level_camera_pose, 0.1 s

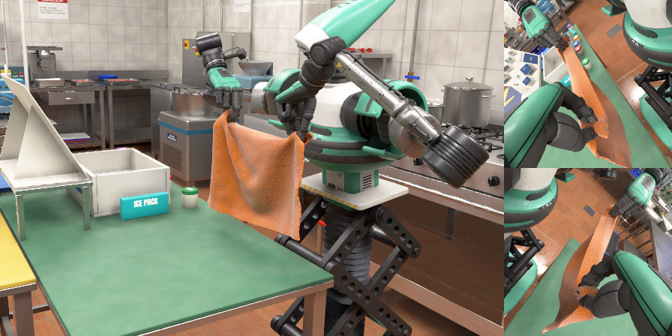R -52 225 1482, 0 100 0, 55 0 -83, 3, tips 12 37 125, 23 54 126, 7 56 126, -10 43 56, -22 42 51. L 115 223 1227, 0 100 0, 55 0 -84, 3, tips 13 -36 124, 22 -53 125, 8 -55 127, -10 -43 56, -22 -42 51. Base. Camera 548, 1 24 97, 100 -3 0
R487556620500600500555500417003t500500500i500500500m500500500r500500500l500500500 L529556557500600500555500416003t500500500i500500500m500500500r500500500l500500500 B500500500

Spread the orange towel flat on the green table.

R487556621500600500555500417000t508536482i497482492m498481490r500500499l501499501 L529555557501600500555500416000t506466483i498516492m497520488
